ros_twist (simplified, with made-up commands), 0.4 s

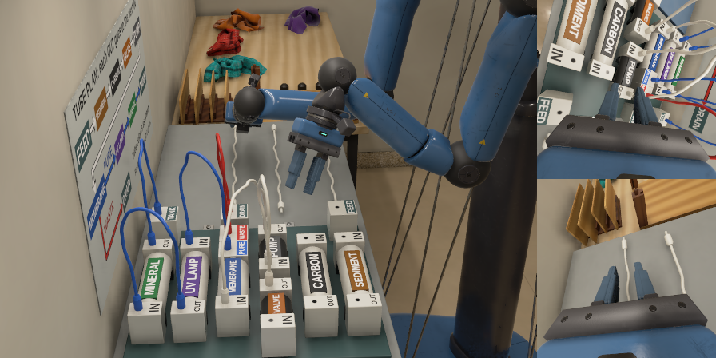R 418 -442 73, -15 -80 -58, -94 30 -17, 29. L 483 114 177, 47 26 -84, 88 -18 44, 29. Base. Camera 961 1218 848, -31 -82 -48, -93 36 -3

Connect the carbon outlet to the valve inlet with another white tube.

right_twist: {linear: {x: -0.020, y: -0.152, z: -0.021}, angular: {x: -0.08, y: 0.43, z: -0.05}}
right_gripper: {position: 0.029}
left_twist: {linear: {x: -0.018, y: -0.083, z: 0.040}, angular: {x: 0.19, y: -0.13, z: -0.15}}
left_gripper: {position: 0.029}
cmd_vel: {linear: {x: 0.000, y: 0.000}, angular: {z: 0.000}}
